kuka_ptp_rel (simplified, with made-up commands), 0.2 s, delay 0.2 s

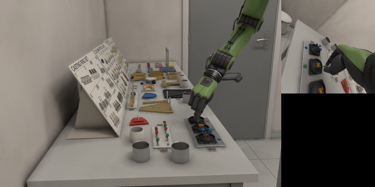R joints -40 27 109 -23 7, 287 -299 63, 20 -23 -95, 95 26 14, 0, tips 16 36 125, 16 56 126, 6 44 66, -10 42 58. Torso joints 928. Base. Camera 985 229 406, -61 -74 -28, -76 65 -4

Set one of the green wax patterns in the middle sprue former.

PTP_REL {A1 0.34, A2 -0.45, A3 -0.76, A4 0.47, A5 -0.44}
